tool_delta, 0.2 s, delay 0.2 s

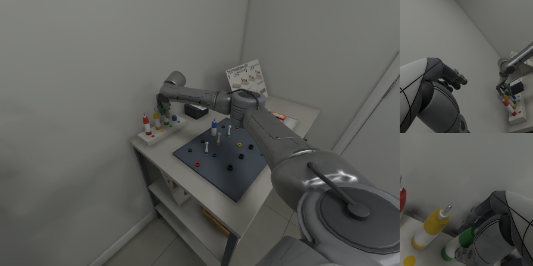R -189 447 761, -1 100 3, -65 -3 76, 19, tips 16 32 134, 26 67 135, 6 67 135, -11 47 60. L -460 179 221, 21 75 63, -29 66 -70, 104, tips 9 10 133, 25 -112 135, 6 -113 135, -11 -113 131. Base. Head -32 37. Camera 549, 0 61 80, 100 0 0

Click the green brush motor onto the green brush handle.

R500499501500500500501t500499500i500501500m500501500r500499500 L499500501t500500500i500500500m500500500 B500500500 E500500
